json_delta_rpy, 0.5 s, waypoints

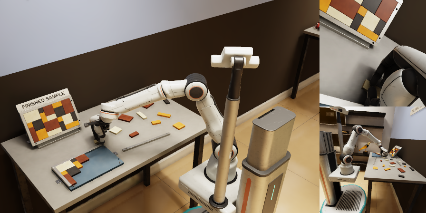R 579 393 862, 4 0 -100, 98 -22 3, 0, tips 23 50 155, 26 75 157, 9 61 105, -14 57 94, -30 56 85. Base. Camera -754 1153 1982, 64 -57 -52, -66 -75 2

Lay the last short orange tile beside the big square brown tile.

{"arm": {"position": {"x": 1.5, "y": -2.5, "z": -8.5}, "rotation": {"roll": -0.7, "pitch": -1.3, "yaw": -0.1}, "grip": 0.16, "thumb": {"thumb_x": 1.5, "thumb_y": -17.0, "thumb_z": 1.7}, "index": {"index_x": -2.1, "index_y": 18.8, "index_z": -1.5}, "middle": {"middle_x": -0.2, "middle_y": 0.4, "middle_z": -0.3}, "ring": {"ring_x": -0.1, "ring_y": 0.2, "ring_z": 0.1}, "little": {"little_x": 0.9, "little_y": -0.1, "little_z": -0.4}}}
